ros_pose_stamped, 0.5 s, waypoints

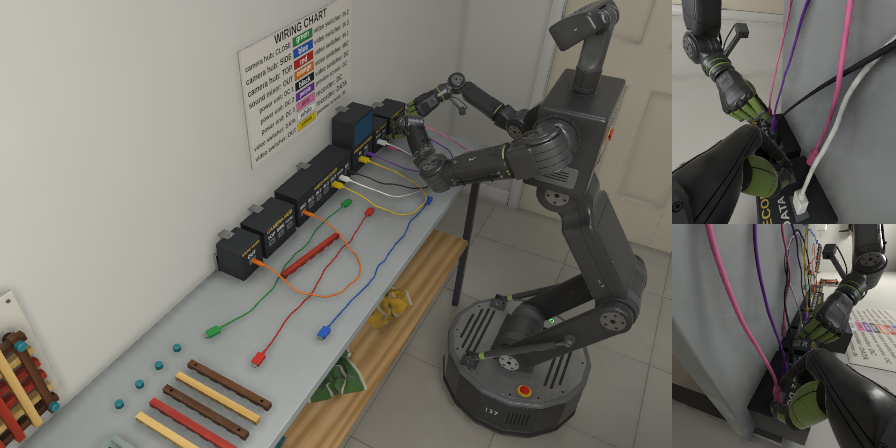R 641 -294 892, 79 4 -61, -4 100 1, 11, tips 15 29 124, 15 65 125, 7 43 68, -10 41 62, -22 40 56. L 639 -136 891, 78 -5 -63, 6 100 -1, 0, tips 14 -42 123, 17 -53 125, 6 -44 68, -10 -42 60, -22 -40 55. Base. Camera -128 1506 1911, 41 -67 -62, -86 -51 -1
right_pose: {position: {x: 0.6405, y: -0.2939, z: 0.8920}, orientation: {x: -0.017, y: 0.896, z: 0.012, w: 0.443}}
right_gripper: {position: 0.0105}
right_thumb: {thumb_x: 0.0153, thumb_y: 0.0286, thumb_z: 0.1243}
right_index: {index_x: 0.0153, index_y: 0.0649, index_z: 0.1251}
right_middle: {middle_x: 0.0067, middle_y: 0.0435, middle_z: 0.0678}
right_ring: {ring_x: -0.0100, ring_y: 0.0409, ring_z: 0.0623}
right_little: {little_x: -0.0216, little_y: 0.0396, little_z: 0.0563}
left_pose: {position: {x: 0.6389, y: -0.1355, z: 0.8911}, orientation: {x: 0.028, y: 0.901, z: -0.016, w: 0.432}}
left_gripper: {position: 0.0000}
left_thumb: {thumb_x: 0.0145, thumb_y: -0.0418, thumb_z: 0.1232}
left_index: {index_x: 0.0173, index_y: -0.0533, index_z: 0.1254}
left_middle: {middle_x: 0.0062, middle_y: -0.0442, middle_z: 0.0678}
left_ring: {ring_x: -0.0097, ring_y: -0.0415, ring_z: 0.0600}
left_little: {little_x: -0.0216, little_y: -0.0405, little_z: 0.0545}
base: {forward: 0.0000, left: 0.0000, turn_left: 0.000}

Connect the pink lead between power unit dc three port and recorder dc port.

right_pose: {position: {x: 0.6406, y: -0.2940, z: 0.8921}, orientation: {x: -0.017, y: 0.896, z: 0.012, w: 0.444}}
right_gripper: {position: 0.0098}
right_thumb: {thumb_x: 0.0154, thumb_y: 0.0290, thumb_z: 0.1243}
right_index: {index_x: 0.0151, index_y: 0.0647, index_z: 0.1251}
right_middle: {middle_x: 0.0066, middle_y: 0.0442, middle_z: 0.0732}
right_ring: {ring_x: -0.0100, ring_y: 0.0410, ring_z: 0.0652}
right_little: {little_x: -0.0209, little_y: 0.0396, little_z: 0.0590}
left_pose: {position: {x: 0.6291, y: -0.1372, z: 0.8896}, orientation: {x: 0.028, y: 0.901, z: -0.016, w: 0.432}}
left_gripper: {position: 0.0109}
left_thumb: {thumb_x: 0.0143, thumb_y: -0.0269, thumb_z: 0.1236}
left_index: {index_x: 0.0150, index_y: -0.0658, index_z: 0.1258}
left_middle: {middle_x: 0.0062, middle_y: -0.0440, middle_z: 0.0738}
left_ring: {ring_x: -0.0097, ring_y: -0.0415, ring_z: 0.0620}
left_little: {little_x: -0.0206, little_y: -0.0385, little_z: 0.0575}
base: {forward: 0.0002, left: 0.0000, turn_left: 0.000}
